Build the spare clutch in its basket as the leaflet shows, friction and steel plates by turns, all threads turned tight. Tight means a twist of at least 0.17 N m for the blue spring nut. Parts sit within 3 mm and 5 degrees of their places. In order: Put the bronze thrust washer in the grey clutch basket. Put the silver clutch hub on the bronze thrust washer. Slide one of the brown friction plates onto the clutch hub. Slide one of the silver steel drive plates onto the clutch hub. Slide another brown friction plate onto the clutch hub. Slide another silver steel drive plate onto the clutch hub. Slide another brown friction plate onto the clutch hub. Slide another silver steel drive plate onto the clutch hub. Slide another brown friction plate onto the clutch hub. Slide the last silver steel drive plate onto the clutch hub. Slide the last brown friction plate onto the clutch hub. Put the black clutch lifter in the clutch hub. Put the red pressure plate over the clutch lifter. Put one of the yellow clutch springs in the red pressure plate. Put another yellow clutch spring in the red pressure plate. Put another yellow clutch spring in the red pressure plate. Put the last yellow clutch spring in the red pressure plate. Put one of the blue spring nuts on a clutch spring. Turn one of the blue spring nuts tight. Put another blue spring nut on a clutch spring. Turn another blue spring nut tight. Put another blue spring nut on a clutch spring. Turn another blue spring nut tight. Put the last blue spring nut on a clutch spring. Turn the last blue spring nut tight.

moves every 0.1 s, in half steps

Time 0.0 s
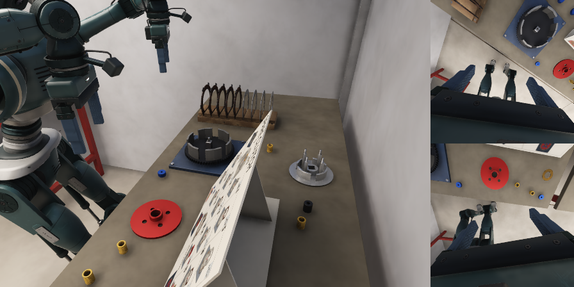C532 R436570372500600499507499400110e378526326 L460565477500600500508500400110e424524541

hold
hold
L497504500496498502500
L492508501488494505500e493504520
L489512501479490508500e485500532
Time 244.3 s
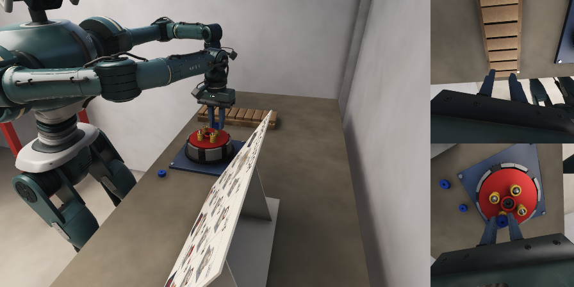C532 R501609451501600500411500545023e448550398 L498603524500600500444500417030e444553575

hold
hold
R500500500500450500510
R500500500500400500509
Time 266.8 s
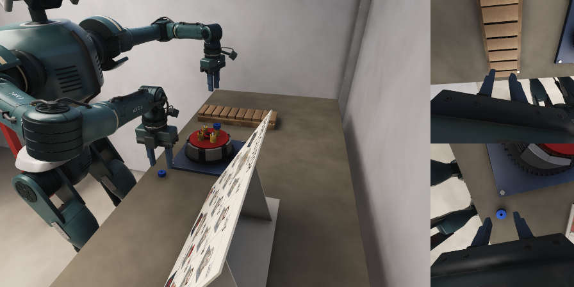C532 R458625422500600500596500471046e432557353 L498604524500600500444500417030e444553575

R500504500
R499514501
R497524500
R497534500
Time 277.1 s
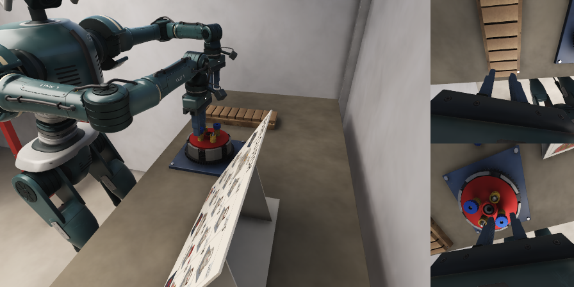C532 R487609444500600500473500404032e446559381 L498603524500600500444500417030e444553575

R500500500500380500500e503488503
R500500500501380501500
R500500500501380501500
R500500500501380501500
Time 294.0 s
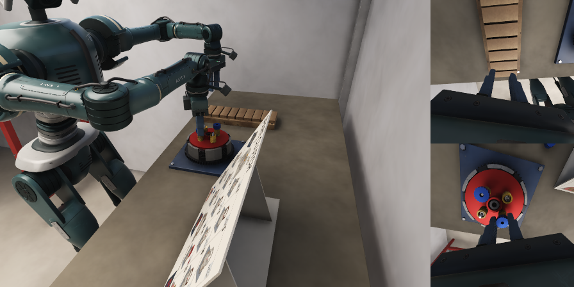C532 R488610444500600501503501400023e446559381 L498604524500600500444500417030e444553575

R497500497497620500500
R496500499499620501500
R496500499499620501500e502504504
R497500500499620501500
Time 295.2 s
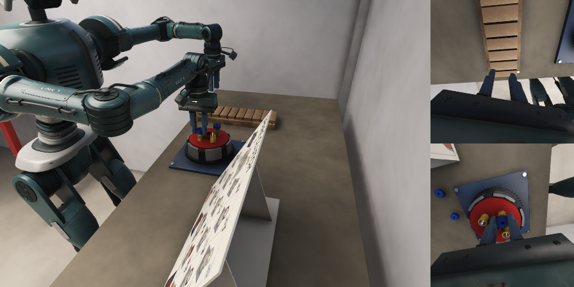C532 R487610444500600500404500527023e445562382 L498604524500600500444500417030e444553575

R500500500501400501509
R500500500501382501500
R500500500500380500500e501486499
R500500500500380500500
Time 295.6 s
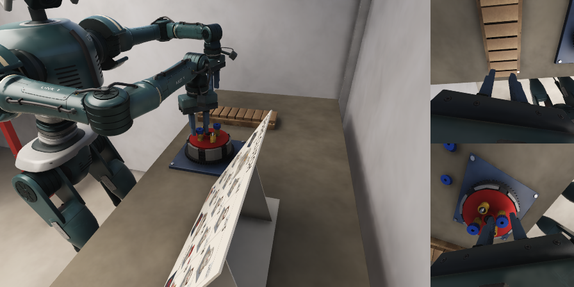C532 R487610444500600500413500450032e446560382 L498604524500600500444500417030e444553575

R500498500500380500500
R500500500501380501500
R500500500501380501500e500490497
R500500500500380500500
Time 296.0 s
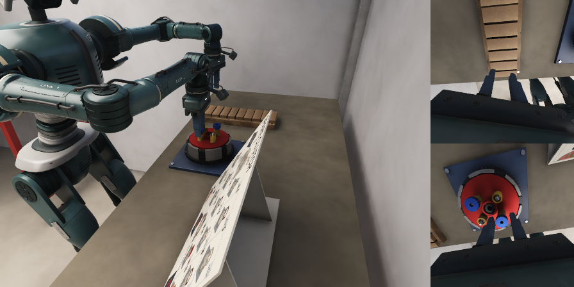C532 R487610444500600501484501401032e446559381 L498604524500600500444500417030e444553575

R500500500500380500500
R500500500500380500500
R500500500500380500500e501492501
R500500500500380500500
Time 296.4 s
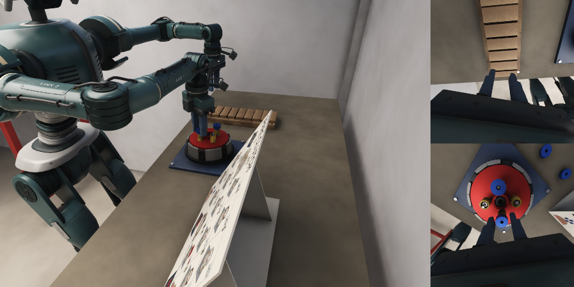C532 R487610444500600500567500426032e446557381 L498604524500600500444500417030e444553575

R500500500501380501500
R500500500501380501500
R500500500500380500500e501490501
R500500500500380500500
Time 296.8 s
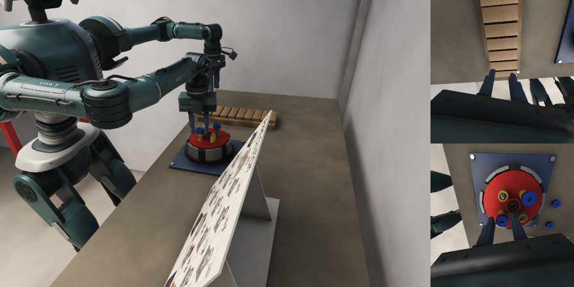C532 R487610444500600500600500506032e446557381 L498604524500600500444500417030e444553575

R500498500500380500500
R500500500501380501500
R500502500501380501500e500496500
R500500500500380500500
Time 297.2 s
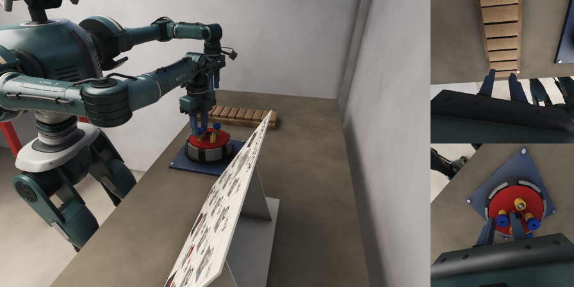C532 R487610444500600500558500581032e446556381 L498603524500600500444500417030e444553575

R500500500500380500500
R500500500501380501500
R500500500501380501500e498494496
R499500499500380500500
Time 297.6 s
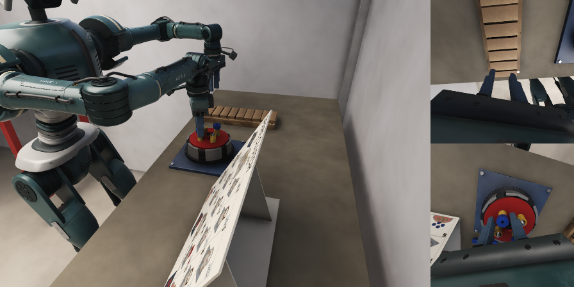C532 R487610444500600500473500596032e446555381 L498604524500600500444500417030e444553575

R500500500500388500500
R500500500501428501500
hold
R500500500500496500500
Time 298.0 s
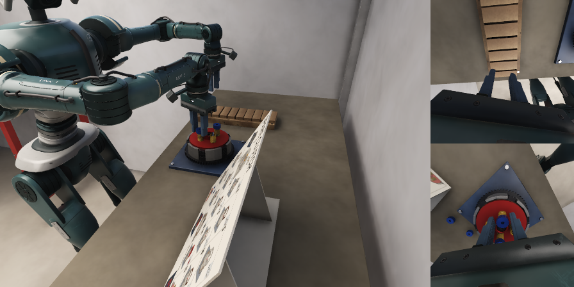C532 R487610444500600500427500569032e446555381 L498604524500600500444500417030e444553575

hold
R500500500500508500468
R500500500500548500500
R500500500499590499500e500496500
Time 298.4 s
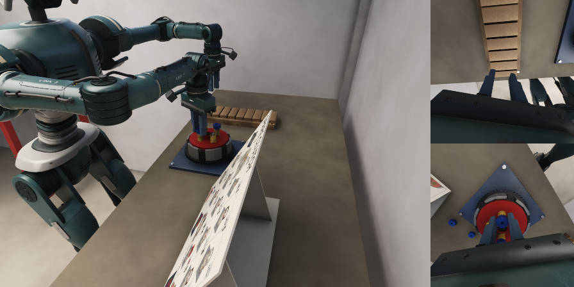C532 R487610444500600500438500578024e446555381 L498603524500600500444500417030e444553575

R501500499499610499500
R501500499499614499500
R501500499499614499500
R501500499499614499500e500500500
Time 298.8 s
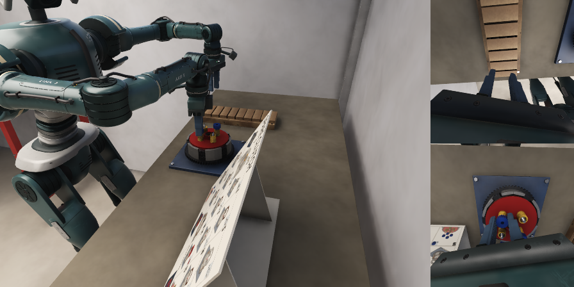C532 R487610444500600501516499599023e446556381 L498604524500600500444500417030e444553575

R503500497499614499500
R503500497497614500500
R501500496497614500500e500500500
R501500496497614500500
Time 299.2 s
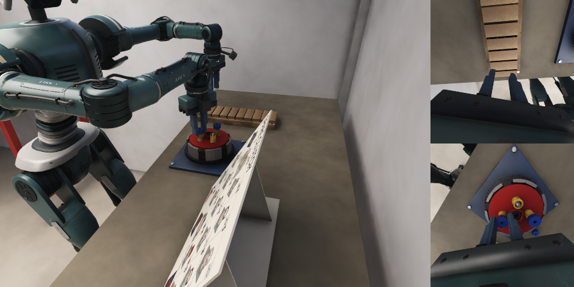C532 R487610444500600501584499554023e446556381 L498604524500600500444500417030e444553575

R501500496497614500500
R501500496497614500500e500496500
R500500494497614500500
R498500496497614500500
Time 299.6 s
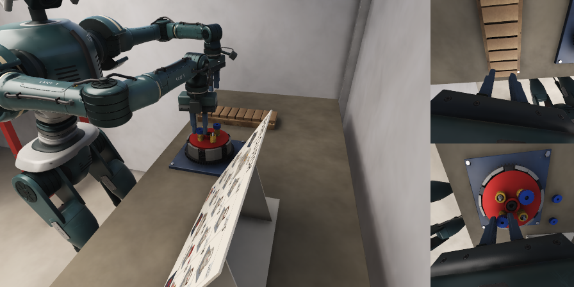C532 R487610444501600501596500473023e446557381 L498604524500600500444500417030e444553575

R498500496497616500500
R498500496499616501500
R498500496499614501500e500500500
R497500497499614501500
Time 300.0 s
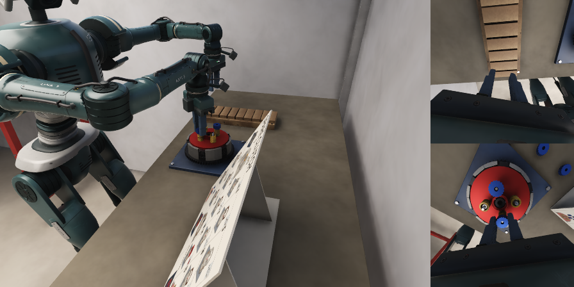C532 R488610444501600501544500410023e446558381 L498603524500600500444500417030e444553575

R497500497499616501500
R497500497499608501500
R498500496499574501500
R497500497499538501500
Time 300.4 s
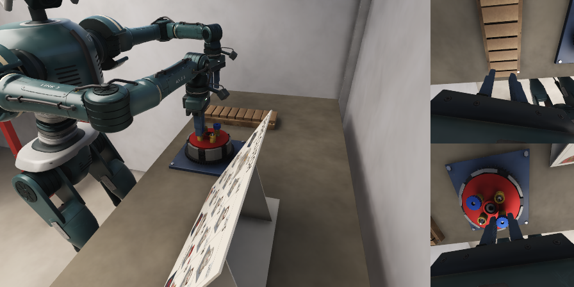C532 R488610444500600501474501403023e446559382 L498604524500600500444500417030e444553575

R497500497499518501500
R497500497497514500500
R497500497497514500500
R497500497499514501500e501494501
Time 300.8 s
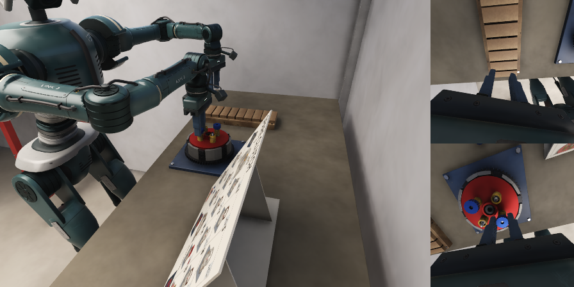C532 R487610444500600500463500407023e446560382 L498604524500600500444500417030e444553575

R498500496500514500500
R500500497500514500500
R500500497499514501500
R500500497499516501500
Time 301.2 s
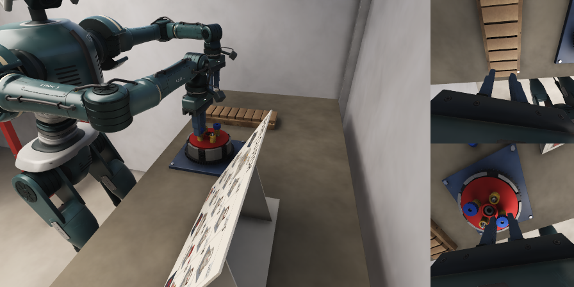C532 R487610444500600501455501411024e446559382 L498604524500600500444500417030e444553575

R500500497500514500500
R500500497499516499500
R500500497497524500500
R498500496499534501500
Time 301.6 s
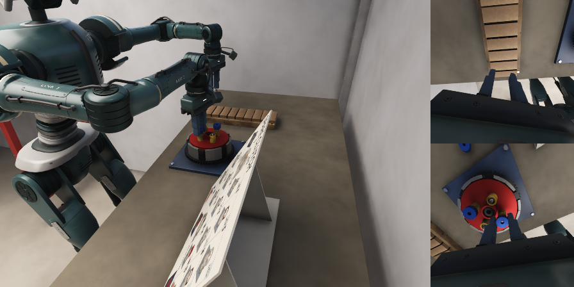C532 R487610444500600500443500418023e446559382 L498604524500600500444500417030e444553575

R500500497500538500500
R500500497500538500500
R499500499499540501500
R499500499499540501500e500496500
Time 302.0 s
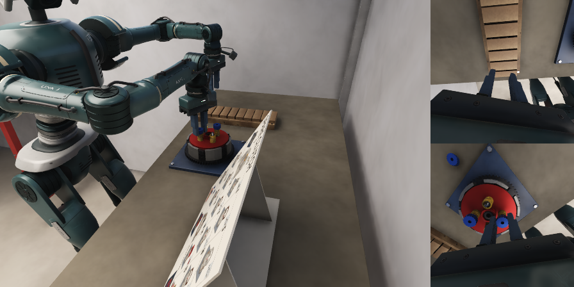C532 R488610444500600501423500436023e446560382 L498604524500600500444500417030e444553575

R499500499500530500500
R499500499500520500500
R499500499499516501500
R499500499499514501500
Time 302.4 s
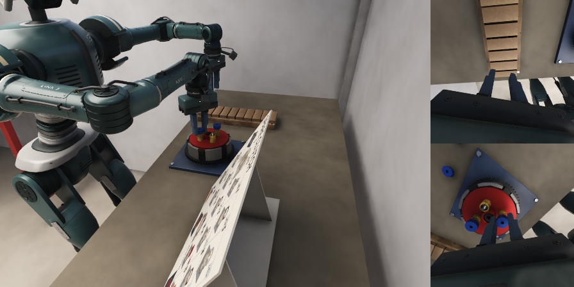C532 R487610444500600501414500450023e446560382 L498604524500600500444500417030e444553575

R499500499500514500500
R499500499500514500500
R499500499499516501500
R499500499499516501500
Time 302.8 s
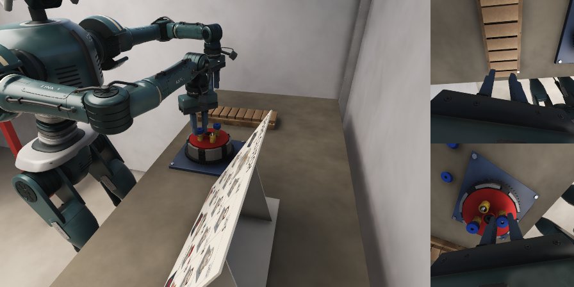C532 R487610444500600501409500458023e446560382 L498604524500600500444500417030e444553575

R500500500500500500500
hold
hold
hold
hold
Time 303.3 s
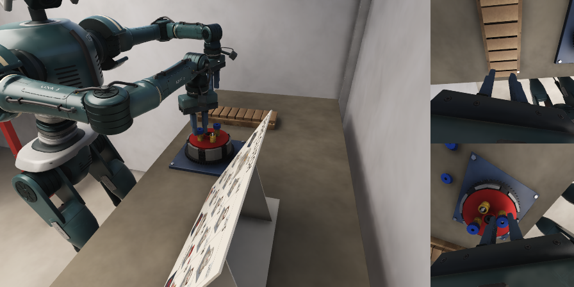C532 R487610444500600501409500458023e446560382 L498604524500600500444500417030e444553575

R500500500500498500512 L500500500500500500516
hold
hold
hold
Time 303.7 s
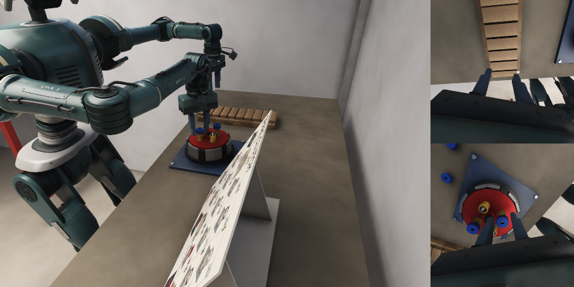C532 R487610444500600501409500458035e446560382 L498604524500600500444500417046e444553575

hold
R500492500 L505502491500498500500
R500480500 L511506478500496500500
R498464496500494500500 L526510456500492500500
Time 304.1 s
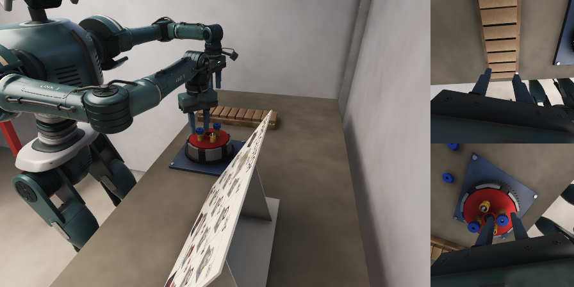C532 R487608444500600501409500458035e446559382 L499604522500600500445500417046e446553574

R496450489500484500500 L538514433500488500500
R491450468500474500500 L547518416500486500500
R484464443500464500500 L551522406500484500500
R477484418501456501500 L554522403500482500500
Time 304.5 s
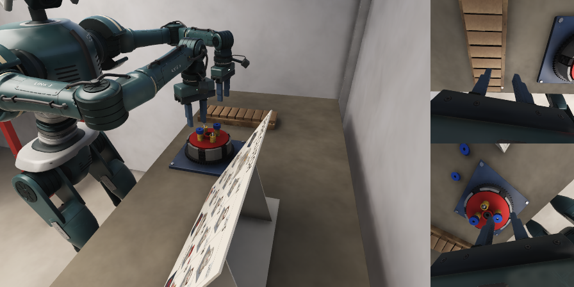C532 R485598437501600500419501442035e444555375 L509608505499600500454500411046e461556562

R473500401501454501500e462502410 L555522402500482500500
R470508396499452501500e453500408 L554522403500482497500
R470508396499452501500 L554520403500482497500e550504408
R468508394499452501500 L548520404500482500500
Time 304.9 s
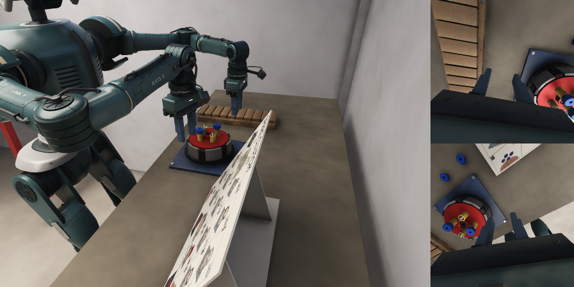C532 R479599415500600500444501417035e435556356 L521613484499600500466500406046e474559542

R469510393500452500500 L541522400500482500500
R469510393500452500500 L526526395500482497500
R468508394500452503500 L515528393500484497500
R468508394500452503500 L505528392499484499500
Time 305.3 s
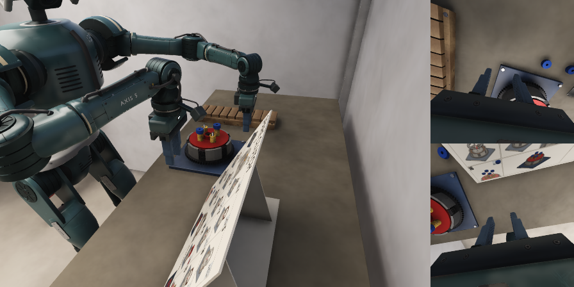C532 R472601392500600501477501403035e420557340 L527618462499600501479500402046e480562519

R471508394500452500500 L500528391499482499500
R471508400500454500500e429492456 L501526394499482499500
R472508408499456501500 L501524402501484499500e488502387
R479504428500466500500 L501520423501488499500e482498409
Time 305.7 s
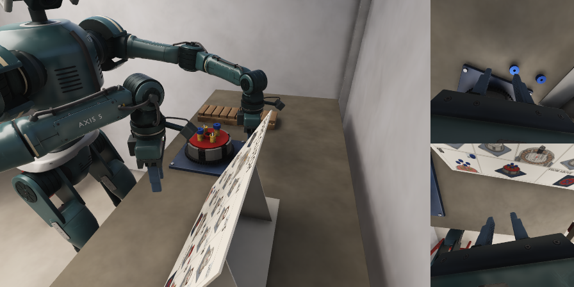C532 R466602370500600500511500401035e404556329 L528624439499600501492501400046e479564495

R487504451500478500500 L500512449499492499500e486496440
R493502475500488500500 L501508474e491504468
Le496502489
hold
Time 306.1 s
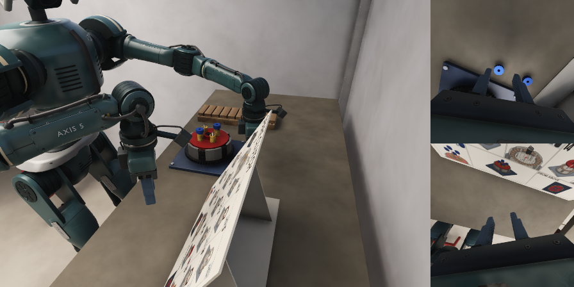C532 R464603363500600501522501402035e399556327 L528626432500600500495500400046e477564486

hold
hold
hold
L500508506
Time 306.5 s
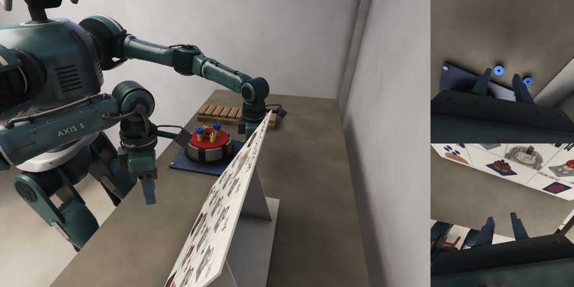C532 R464603364500600500522500402035e399556327 L528626432500600500495500400046e477564487

L499518510
L499530510
L501536508
L502530504
